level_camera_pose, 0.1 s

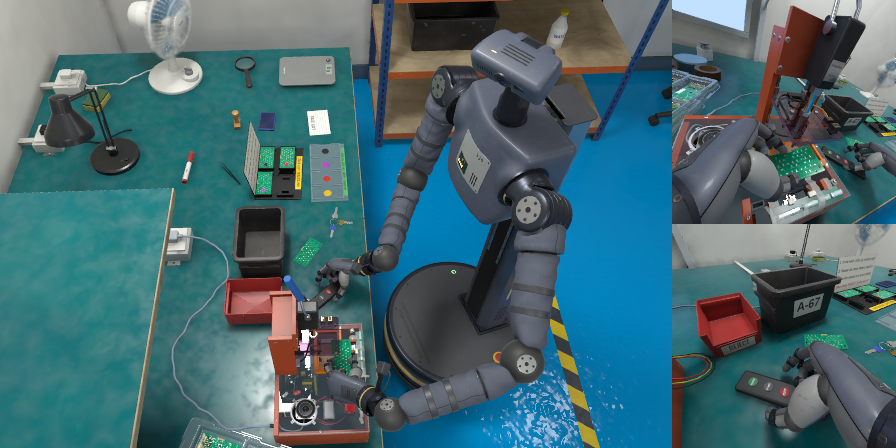R -31 1510 865, -41 82 -40, -70 0 72, 38, tips 15 11 124, 15 83 126, 6 43 74, -10 40 66, -22 39 59. L 9 1401 596, -1 59 81, 100 3 0, 18, tips 16 -24 124, 14 -70 125, 6 -45 63, -10 -43 56, -22 -41 51. Base. Camera 1542, 0 81 59, 100 0 0
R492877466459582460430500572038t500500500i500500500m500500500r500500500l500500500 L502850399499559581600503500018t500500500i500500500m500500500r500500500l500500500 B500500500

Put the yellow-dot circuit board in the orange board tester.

R492880467459582460431500572037m500500499 L495853402501560580600501498003t502476493i504523492m500501501
